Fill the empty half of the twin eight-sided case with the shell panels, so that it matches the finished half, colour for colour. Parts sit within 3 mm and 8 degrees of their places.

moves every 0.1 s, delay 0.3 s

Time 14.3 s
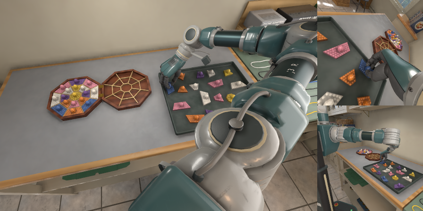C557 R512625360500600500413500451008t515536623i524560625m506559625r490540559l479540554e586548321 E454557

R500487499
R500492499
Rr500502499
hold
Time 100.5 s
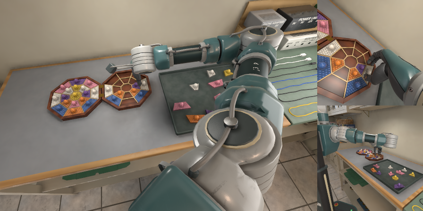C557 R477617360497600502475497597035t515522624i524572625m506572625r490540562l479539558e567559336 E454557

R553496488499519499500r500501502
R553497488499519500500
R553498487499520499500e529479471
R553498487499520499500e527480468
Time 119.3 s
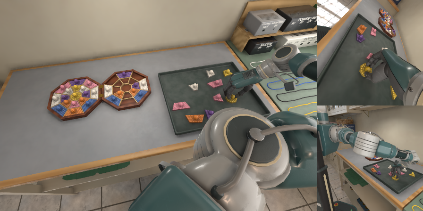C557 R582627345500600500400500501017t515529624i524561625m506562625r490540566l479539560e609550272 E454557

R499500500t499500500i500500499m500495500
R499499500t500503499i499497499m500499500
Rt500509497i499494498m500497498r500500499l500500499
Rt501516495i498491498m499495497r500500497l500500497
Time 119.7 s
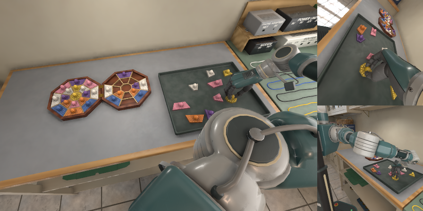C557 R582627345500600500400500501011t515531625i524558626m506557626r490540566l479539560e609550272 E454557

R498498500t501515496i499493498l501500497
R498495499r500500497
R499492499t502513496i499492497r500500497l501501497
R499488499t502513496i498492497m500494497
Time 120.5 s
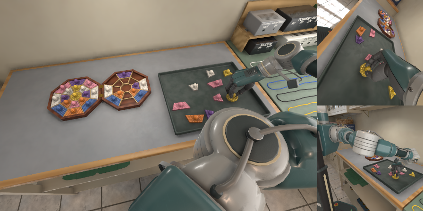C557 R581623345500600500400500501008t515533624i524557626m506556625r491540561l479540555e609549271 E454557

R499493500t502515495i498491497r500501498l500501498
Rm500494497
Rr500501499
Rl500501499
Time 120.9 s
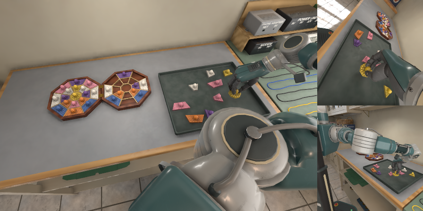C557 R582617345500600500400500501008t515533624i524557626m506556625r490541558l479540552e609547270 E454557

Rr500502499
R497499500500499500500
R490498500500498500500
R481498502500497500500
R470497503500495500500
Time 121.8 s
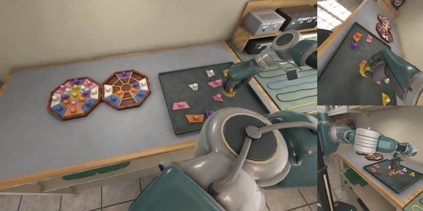C557 R573616346500600500400500496008t515534624i524557626m506556625r490543556l478542551e608546272 E454557

R439495508501490500500
R439495507501490500500
R439496506502490500500
R439497506503490500500t501516495i498490496m500493497
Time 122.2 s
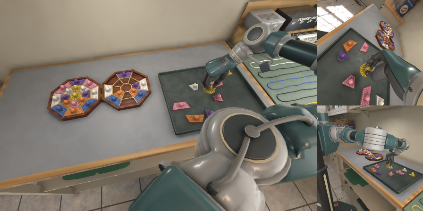C557 R551614349500600500402500482008t515534624i524557626m506556625r490543556l478542551e607546283 E454557

R439498506504490500500
R440499506504490500500i498489496m499493496
R440500506505489500500t502517494
R440501506505490499500
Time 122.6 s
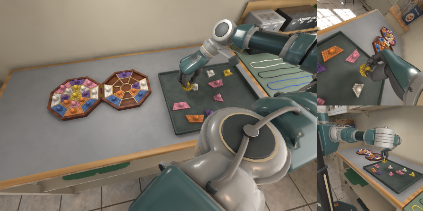C557 R526613352501600503405502468008t515534624i524557626m506556625r490543556l478542551e601547299 E454557

R439501506505490499500
R439502506505490499500
R440502506505490499500
R441503505504490499500
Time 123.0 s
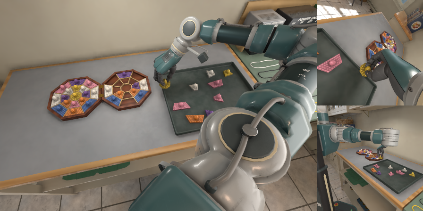C557 R502613355501600509411505455007t515534624i525557626m505555624r490543556l478542551e589549317 E454557

R442504505504490499500
R449504504503491499500e453503526
R458503503502493499500e459502519
R470501503501495500500
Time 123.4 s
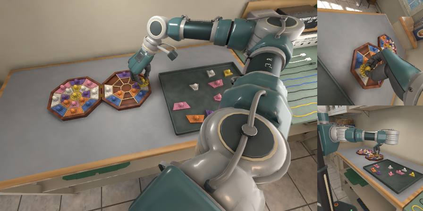C557 R478615358501599515419509443007t515534624i525557626m505555624r490543556l478542551e571552334 E454557

R479501501501496500500
R488500500
R494500499
R498499499
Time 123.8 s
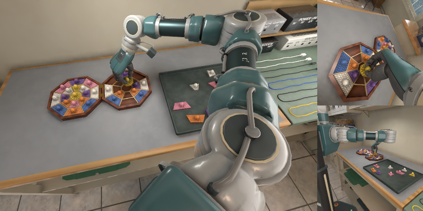C557 R462616360501599517425512435007t515534624i525557626m505555624r490543556l478542551e554553342 E454557

hold
R500499499500499500500
hold
Ri497489495m501494497
hold
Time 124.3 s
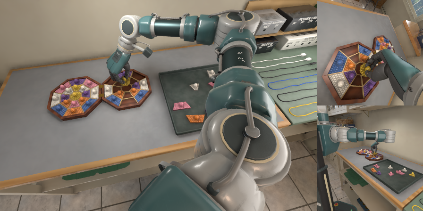C557 R459616360501598517425512435007t515534624i525557626m505555624r490543556l478542551e551553343 E454557

hold
R501499497
hold
R501499497
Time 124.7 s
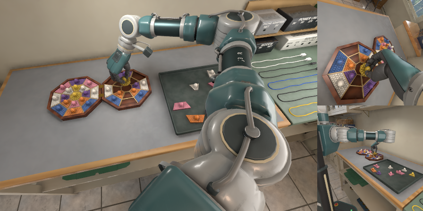C557 R460616360501599517426512434008t515534624i525557625m506556625r490543556l478542551e551553343 E454557

hold
hold
hold
R500507499501500499500
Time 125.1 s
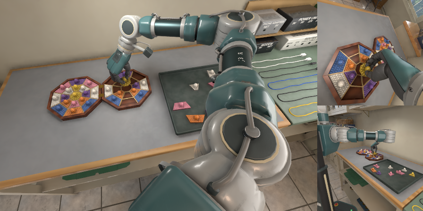C557 R460616360501599517426512434008t515534624i525557625m507556625r490543556l478542551e551553343 E454557

R499515499501499499500
R499519498501499499500
R500516498
R500511498
R500506498
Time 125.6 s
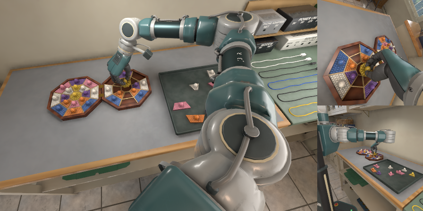C557 R460619360502598518426513434008t515534624i525557625m507556625r490543556l478542551e550554344 E454557

R500502496
R500501495
R500500495
R499500495499500500500
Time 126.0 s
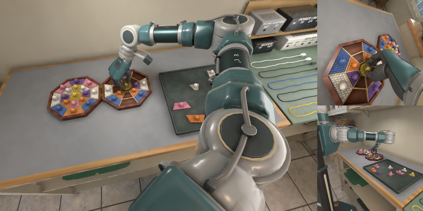C557 R460624359502598518427514433008t515534624i525557625m507556625r490543556l478542551e549556344 E454557

R500501497496500501500
R500502498493500501500
R501502500490500502500
R501503500489500502500
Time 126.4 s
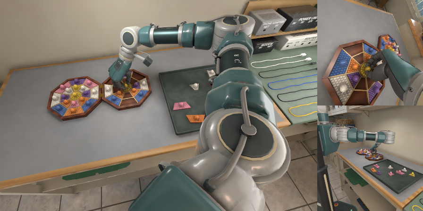C557 R460624358502598518427514433008t515533624i525557625m507556625r490543556l478542551e550556343 E454557

R501503501490500502500
R501503501491500501500
hold
Rt503518494i497490496
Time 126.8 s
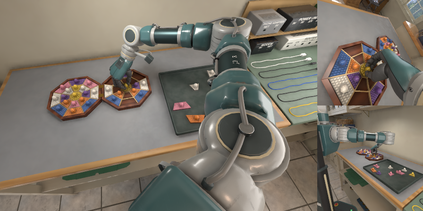C558 R460625359499600506426504433008t515533624i525556625m507556625r490543556l478542551e549558343 E454557

hold
hold
R500499498t502509498i499495499m499497499
Rt499500500i501500500m500499500
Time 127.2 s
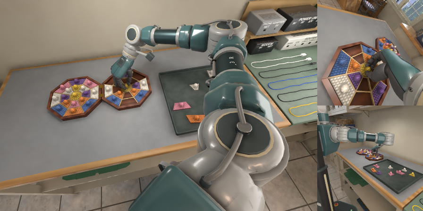C558 R460626359498600498426498433008t515533624i525556625m507556625r490543556l478542551e547559344 E454557

Rt500499500i500501500m500501500
R500499499t500499500i500502500m501502500
Rt500498500i500502500m500503500
R500498499t500498500i500503500m500503500
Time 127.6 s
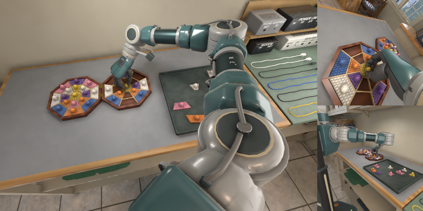C557 R460626359498600498426498433010t515532625i525557625m506556625r490543556l478542551e547559344 E454557

R500495499t500492500i500509500m500512500r500499504l500499503
R500492499t501490500i499513500m500514500e499495501
R500488499t501493500r500498507l501498506
R502484498500499500500l500499503
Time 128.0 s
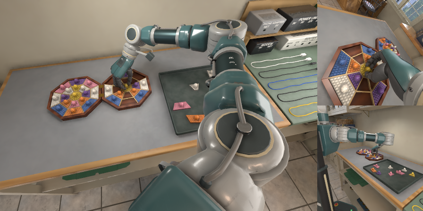C557 R460626359498600498426498433015t514529625i525560625m507559625r490543556l478542551e547559344 E454557

R510481493500497500500r499500503
R519482487500494500500r500500502l500500502
R531486481500491500500r500500502
R539489477501488500500
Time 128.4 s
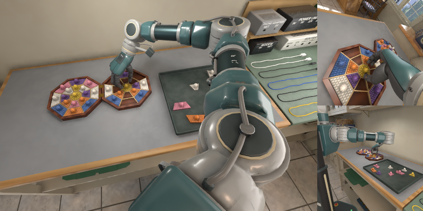C557 R460621359498600498427498432036t515521625i524572625m507572625r490541563l478540556e548557344 E454557

R547493474501486499500r500500502l500500502
R550495471501485499500r500499501
R552498470500484499500
R552499470500483499500l501499501
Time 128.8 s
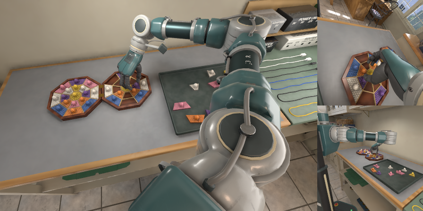C557 R473615352498600499437498423036t515521625i524572625m507573625r490541565l478540558e558555341 E454557

R552500471500484498500
R552502470500484499500
R552504470500484499500
R553505470500484499500
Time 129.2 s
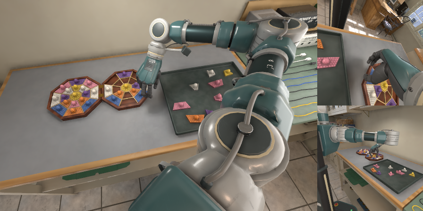C557 R494614340499600500455499410036t515521625i524572625m507573625r490540566l479539560e573552333 E454557

R553506471500484499500e530492468
R551507471500484499500e529493466
R544507475500486499500e524494469
R537506479499488499500
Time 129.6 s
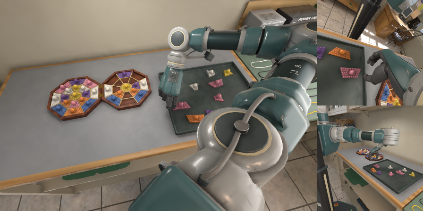C557 R515616329499600500476500403036t515521625i524572625m507573625r490540566l479539560e586548321 E454557

R527505484499491499500
R518504489500494499500
R510502494500497500500
R505501496
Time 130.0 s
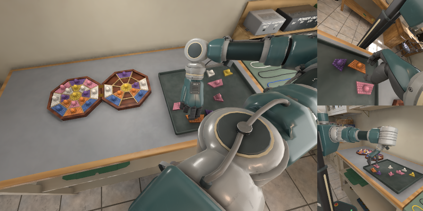C557 R533618320500600500495500400036t515521625i524572625m507573625r490540566l479539560e596545309 E454557

R502500498
R500500499500499499500
hold
hold
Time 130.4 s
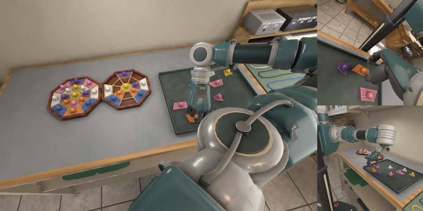C557 R537619317499600500499500400036t515521625i524572625m507573625r490540566l479539560e598544304 E454557

hold
hold
hold
R499500500
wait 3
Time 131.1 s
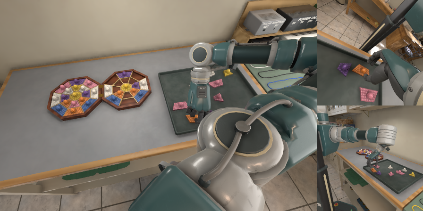C557 R537619317500600500500500400036t515521625i524572625m507573625r490540566l479539560e598544305 E454557

R500505500t500506500i500495500m500496500
R500511501
R500516501t500506500i500495500m500496500
R500516500t500505500i500495500m500496500
R500511499t500505500i500495500m500496500
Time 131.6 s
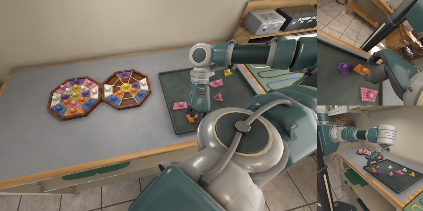C557 R537621318500600500499500400032t515524625i524570625m507571625r490540566l479539560e598544305 E454557

R499506499t499505500i500495500m500496500
Rt499505500i500495500m500496500
R499501499t500505500i500495500m500496500
Rt500506500i500494500m500496501
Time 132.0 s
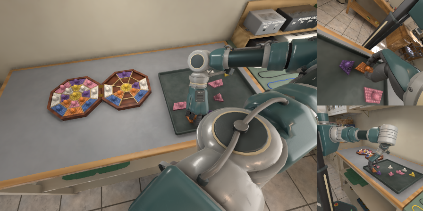C557 R537626318500600500499500400019t516530625i524564625m507566625r490540566l479539560e596544307 E454557

Rt500501499i500499499m500496500
R500500500i499500499m500495500
Rm500494500
Rm500495500
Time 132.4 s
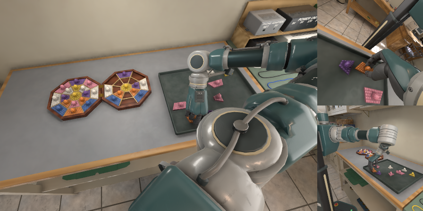C557 R537626318500600500500500400012t515533626i524560626m507561626r490540566l479539560e596544308 E454557

R499499499t501508498i500497499m499499499l500500499
Rt502515495i499494498m499497497r500500497l500500498
R499498499t501515496l501500497
R500495499t501512497m500496498r500500497
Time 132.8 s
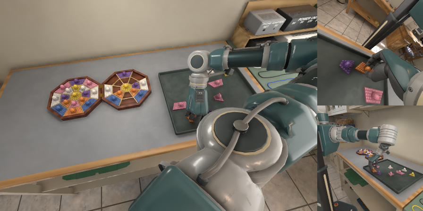C557 R537626318500600500500500400012t515532625i524560625m507557626r490540566l479539560e596544308 E454557

R500492499i499493498r500500497l501501497
R500488499r500500497
R499484499m500495498r500500497l500500498
R499482499t501512496r500500497l500500498
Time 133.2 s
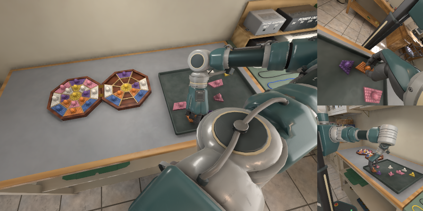C557 R537625318500600500500500400009t515535624i524561625m506557625r490540563l479539557e597544307 E454557

R500483499l500500498e503502494
R500488499i498492498r500501498l500501498
R499493499t501513496l500501498
Ri498492497r499501498
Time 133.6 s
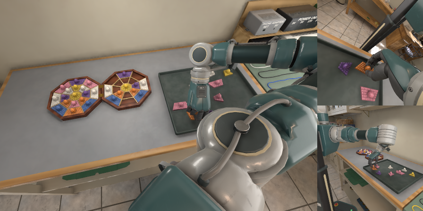C557 R537619318500600500499500400008t515535624i524560625m506557625r491540559l479539554e598543305 E454557

Rm499494497r499501499l500501499
Rt502514495i499491497l500501499
Rr500502499
R499499499500501500500t502515495
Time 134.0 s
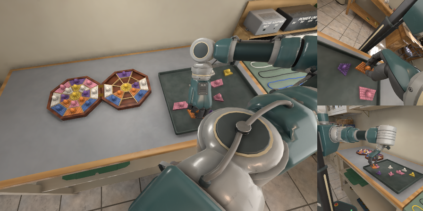C557 R537616318500600500500500400008t515535624i524560625m506557625r490541557l479541552e598544304 E454557

R497499500500503500500
R495499501500506500500i498490497r500501499
R492499501500509500500
R489498502500513500500
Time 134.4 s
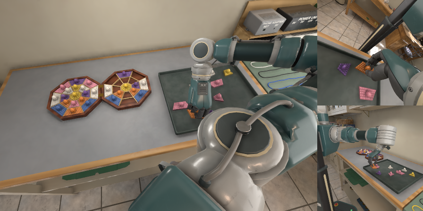C557 R537616318500600500499500400008t515536624i524560625m506557625r490542556l478541551e598544304 E454557

R485497503500516500500
R483497504500519500500
R483497504500520501500
R483498504500520501500
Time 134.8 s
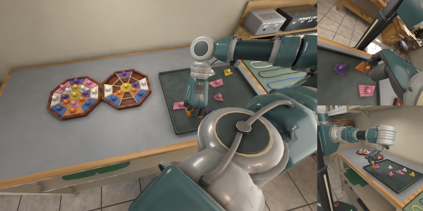C557 R533616319500600500484500401008t515536624i524560626m505557624r490543556l478541551e598544304 E454557

R483498503501520500500
R482497503500520500500
R483497503500520501500e502503496
R483498504500520501500i497489496e501504497
